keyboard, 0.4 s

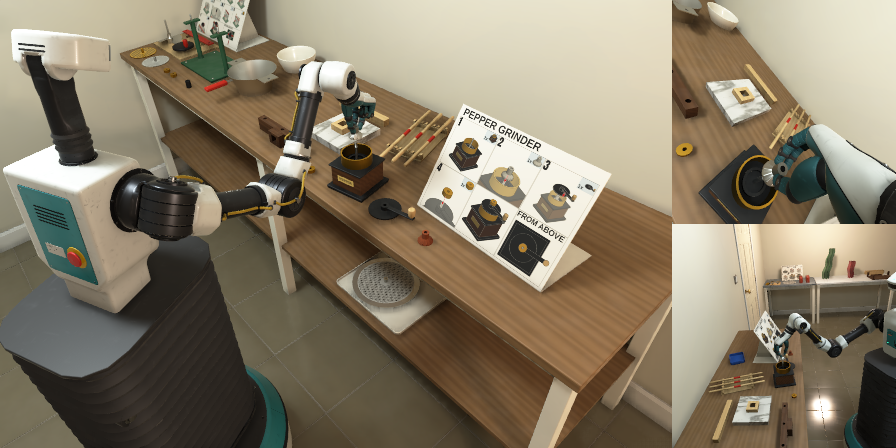R 2 711 1242, -1 100 2, 46 -1 89, 10, tips 14 34 124, 24 59 125, 7 60 125, -10 43 56, -22 42 51. Base. Camera 909, -5 65 76, 100 7 0

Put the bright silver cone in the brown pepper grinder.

> d1 f17 s1 x10
